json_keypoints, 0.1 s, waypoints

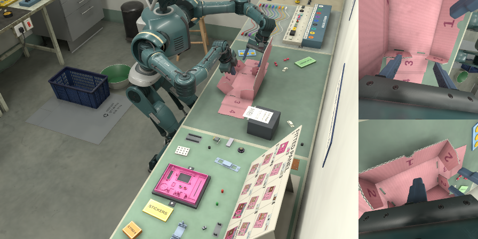R 401 -17 79, 21 40 -89, 0 91 41, 0. L 465 103 86, -25 -14 -96, -97 5 25, 76. Base. Camera 791 -1419 1082, -34 66 -67, 91 40 -6
{"right": {"points": [375.7, -65.6, 185.4, 401.5, -26.3, 74.6, 401.5, -8.1, 82.8]}, "left": {"points": [495.4, 120.5, 200.7, 418.8, 105.7, 97.6, 511.7, 100.6, 74.0]}, "base": [0.0, 0.0, 0.000]}

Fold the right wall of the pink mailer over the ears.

{"right": {"points": [305.9, -33.9, 186.4, 337.0, 5.8, 77.1, 337.0, 24.0, 85.5]}, "left": {"points": [501.5, 120.9, 185.1, 420.8, 107.1, 84.6, 514.7, 102.7, 57.4]}, "base": [0.2, -0.1, 0.000]}
